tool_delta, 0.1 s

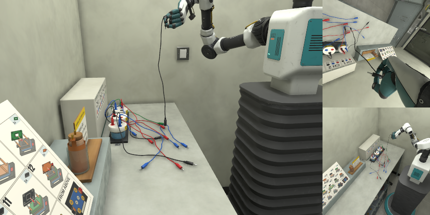R 11 -15 1123, -93 34 -15, 32 51 -80, 0, tips 16 38 105, 18 57 107, 7 46 62, -10 44 56, -22 42 51. Base. Camera 512, 0 33 95, 100 0 0

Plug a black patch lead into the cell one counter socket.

R495512497494496496500t504517490i504483489m500500499r500500499l500500500
